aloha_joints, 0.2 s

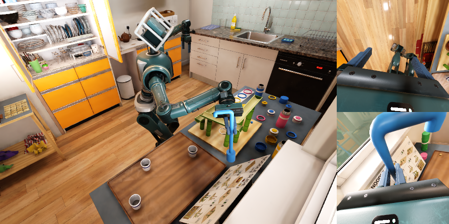R joints 49 81 -28 93 -164 110 -95, 373 -700 388, -6 -89 -44, -98 14 -15, 15. L joints 149 80 -113 119 -63 115 -117, 302 359 388, 1 0 -100, 34 -94 0, 110. Torso joints 365. Base. Camera 131 -1189 896, -2 79 -62, 100 -3 -6
[2.606, 1.389, -1.976, 2.076, -1.096, 2.007, -2.036, 1.00, 0.851, 1.411, -0.494, 1.627, -2.857, 1.913, -1.658, 0.14, 0.365, 0.000, 0.000, 0.000]

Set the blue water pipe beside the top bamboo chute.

[2.605, 1.390, -1.976, 2.076, -1.096, 2.007, -2.037, 1.00, 1.122, 1.339, -0.727, 1.639, -2.861, 1.954, -1.689, 0.08, 0.364, 0.000, 0.000, 0.000]
